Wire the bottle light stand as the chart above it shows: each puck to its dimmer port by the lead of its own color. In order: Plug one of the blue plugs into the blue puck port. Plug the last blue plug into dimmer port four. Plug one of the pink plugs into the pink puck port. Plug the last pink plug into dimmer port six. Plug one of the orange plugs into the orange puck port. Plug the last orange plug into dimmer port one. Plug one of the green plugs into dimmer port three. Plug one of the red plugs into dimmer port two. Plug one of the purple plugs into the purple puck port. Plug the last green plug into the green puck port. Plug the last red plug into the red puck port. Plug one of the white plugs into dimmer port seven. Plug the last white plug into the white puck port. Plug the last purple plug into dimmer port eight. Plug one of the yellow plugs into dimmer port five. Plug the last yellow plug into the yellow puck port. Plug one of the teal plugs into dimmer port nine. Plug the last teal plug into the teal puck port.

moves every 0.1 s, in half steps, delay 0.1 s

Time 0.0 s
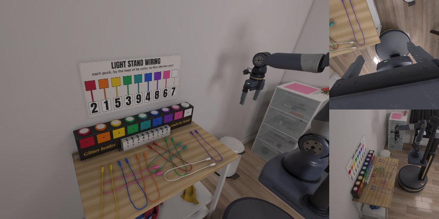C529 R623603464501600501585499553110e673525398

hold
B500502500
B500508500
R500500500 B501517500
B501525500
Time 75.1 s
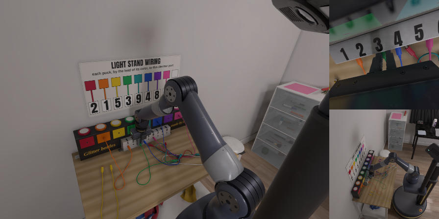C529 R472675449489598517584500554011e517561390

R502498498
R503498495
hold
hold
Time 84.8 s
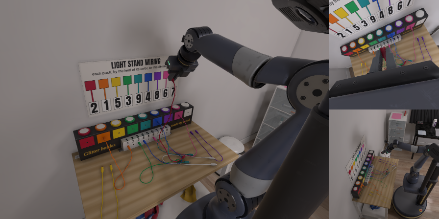C529 R509566427474576559591499542012e571526320

R442636515478494491500
R442636515480494491500
R442638515480494491500
R444636516480494491500
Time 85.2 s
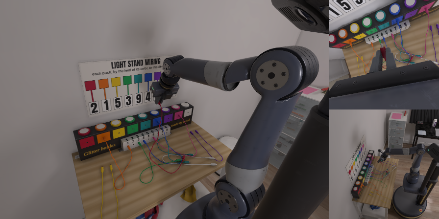C529 R496596430477586545589500546012e560525336

R442636517482494490500
R442636515482494490500
R442634515485494492500
R444632516485494492500
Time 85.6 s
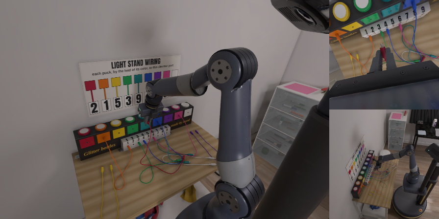C529 R483627434483594531587500550012e543530357

R444634516487496492500
R448636518487496494500
R458626518491496495500
R470610517493498497500
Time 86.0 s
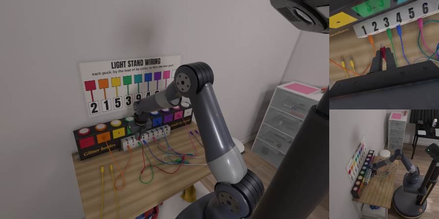C529 R471658438488597520585500553012e524544375

R482582513
R493552509
R499526506
hold
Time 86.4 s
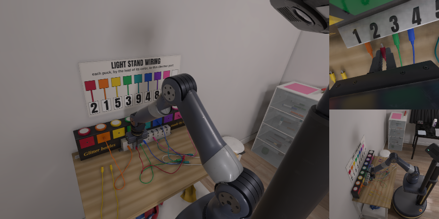C529 R467674440489598518585500553012e515557384

hold
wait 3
R504496497
hold
hold
